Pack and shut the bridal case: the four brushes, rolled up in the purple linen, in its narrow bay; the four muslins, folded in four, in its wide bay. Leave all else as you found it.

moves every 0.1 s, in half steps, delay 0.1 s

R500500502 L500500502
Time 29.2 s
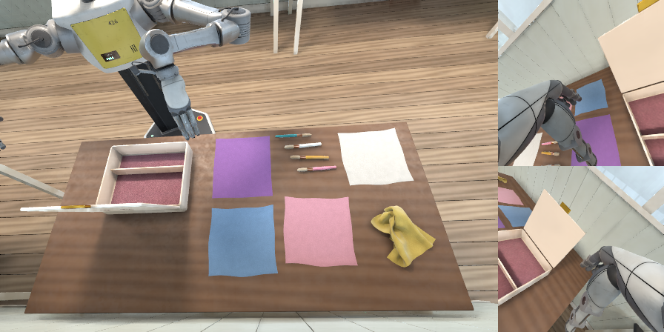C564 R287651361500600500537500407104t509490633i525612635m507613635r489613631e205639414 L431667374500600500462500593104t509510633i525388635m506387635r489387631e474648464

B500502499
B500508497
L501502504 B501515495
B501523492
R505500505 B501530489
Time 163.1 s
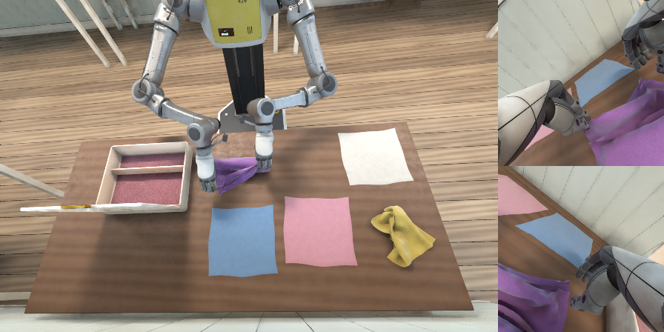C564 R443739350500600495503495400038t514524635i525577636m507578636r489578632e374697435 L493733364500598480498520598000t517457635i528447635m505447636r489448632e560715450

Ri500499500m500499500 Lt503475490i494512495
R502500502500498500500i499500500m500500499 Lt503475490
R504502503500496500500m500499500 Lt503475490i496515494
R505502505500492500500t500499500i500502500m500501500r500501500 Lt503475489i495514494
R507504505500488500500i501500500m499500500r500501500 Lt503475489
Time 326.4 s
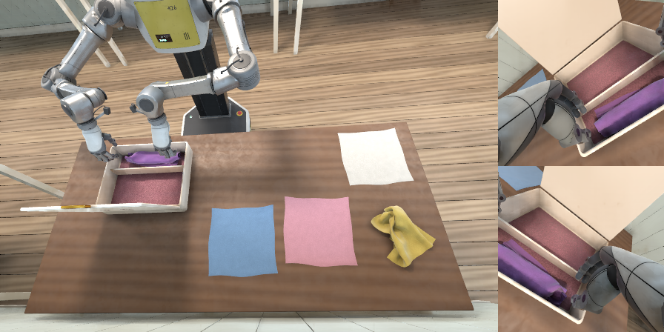C564 R335721382500597526502526403032t515527634i525575635m507575635r488576631e272690452 L395721383500596526498474596032t515473634i525425635m506425635r489425631e481661421

B506513500
B511523500
B516532500
B521541500
B524548499
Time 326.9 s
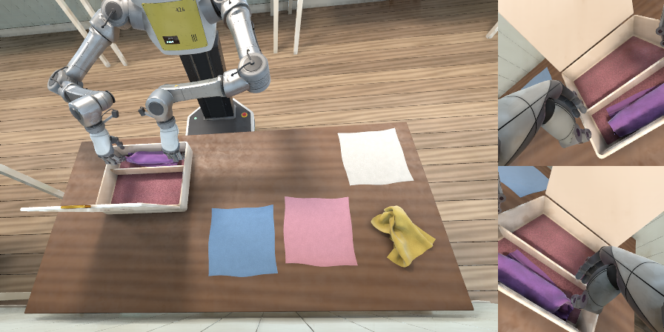C564 R350721376500597526502526403032t515527634i525575635m507575635r488576631e287690446 L410721377500596526498474596032t515473634i525425635m506425635r489425631e496661415

B526553499
B528557500
B529558500
B528557500
B527555500
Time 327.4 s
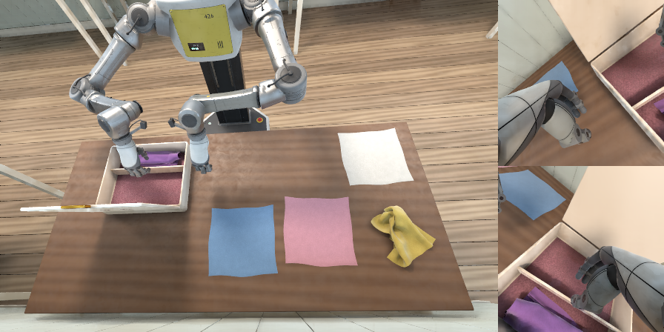C564 R381721361500596526502526404032t515527634i525575635m507575635r488576631e317690431 L441721362500596526498474596032t515473634i525425635m506425635r489425631e526661400

B525551500
L500500502 B521544500
B518536500
L497500504498500500500 B514527500
B508517500
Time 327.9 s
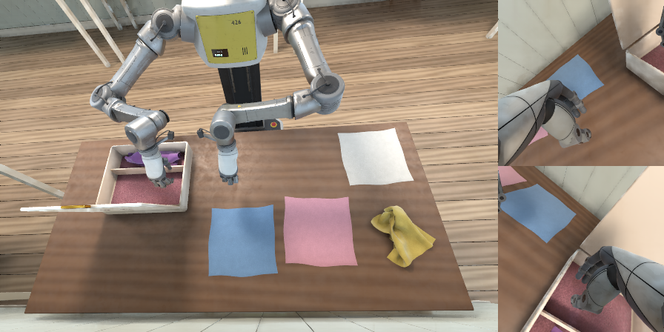C564 R403721351499596526502526404032t515527634i525575635m507575635r488576631e340690421 L464721352500597526498474597032t515473634i525425635m506425635r489425631e549661390

B503508500
hold
hold
hold
hold
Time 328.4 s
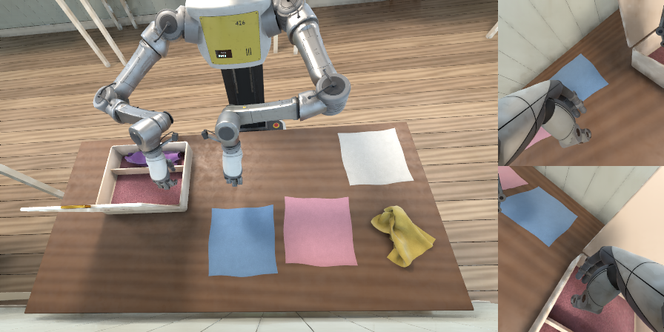C564 R405721350500597526502526403032t515527634i525575635m507575635r488576631e342690420 L465721351500597526498474597032t515473634i525425635m506425635r489425631e551661389

hold
hold
L500500502
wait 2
R506500501t500499500 L504500499r500499500
R512500498t500498500i500501500m500501500r500501500 L509502495498500500500t500501500i500499500m500499500
